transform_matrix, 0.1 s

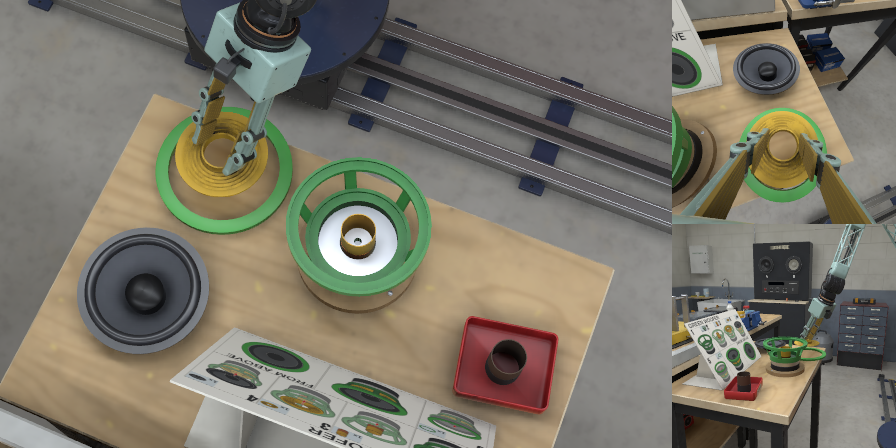R 692 238 105, 42 -18 -89, -41 -91 0, 58. Camera 1277 687 1661, -32 -14 -94, -39 92 0
matrix: 0.812 -0.407 0.419 0.692 -0.363 -0.914 -0.183 0.238 0.457 -0.003 -0.889 0.105; gripper: 0.058

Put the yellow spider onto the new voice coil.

matrix: 0.833 -0.374 0.407 0.696 -0.334 -0.928 -0.167 0.255 0.440 0.003 -0.898 0.153; gripper: 0.048
